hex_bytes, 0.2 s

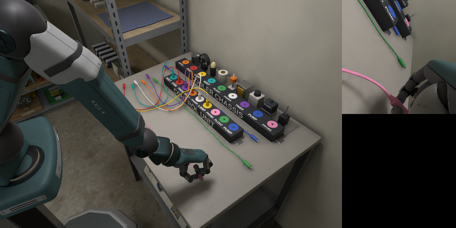R 41 651 388, 24 93 -28, 92 -12 38, 0, tips 18 36 105, 19 57 108, 6 45 63. Base. Camera 1537, -5 69 72, 100 8 0

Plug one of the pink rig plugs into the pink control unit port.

8208946E178590996DFFF8027E480E7FC81980E800800800800800800
